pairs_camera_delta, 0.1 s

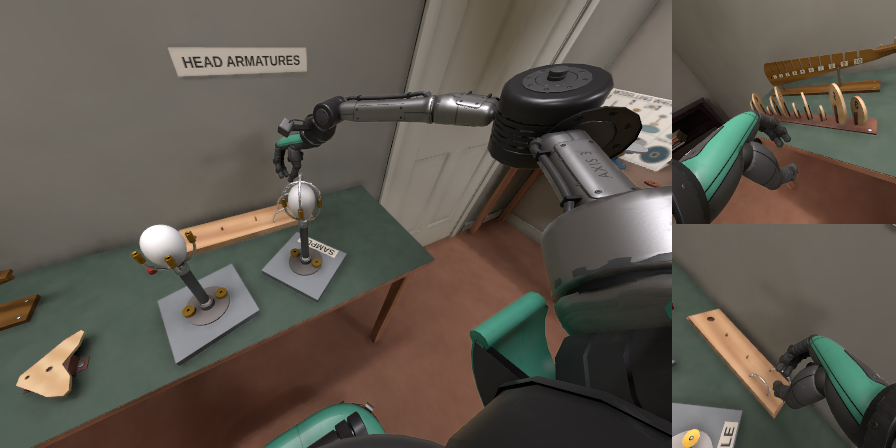R -133 -131 612, -20 75 63, -73 -54 41, 13, tips 16 33 123, 23 61 124, 6 61 124, -10 40 65, -21 39 58. L -642 395 183, -20 40 89, 90 43 1, 35, tips 15 -22 124, 24 -72 125, 6 -72 126, -10 -40 66, -22 -39 60. Base. Head -27 38. Camera 547, 5 -72 -69

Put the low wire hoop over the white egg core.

R: position x=-7 y=+21 z=+47 rotation rx=-4.9 ry=+2.8 rz=+8.3 grip=+3 thumb thumb_x=-1 thumb_y=-4 thumb_z=+2 index index_x=+0 index_y=+3 index_z=+1 middle middle_x=+0 middle_y=+3 middle_z=+2 ring ring_x=+0 ring_y=+0 ring_z=+1 little little_x=+0 little_y=+0 little_z=+1 | L: position x=+0 y=+0 z=+0 grip=-1 thumb thumb_x=+0 thumb_y=+0 thumb_z=+0 index index_x=+0 index_y=+0 index_z=+0 ring ring_x=+0 ring_y=+0 ring_z=+0 little little_x=+1 little_y=+0 little_z=-1 | base forward=+0 left=+0 turn_left=+0.0
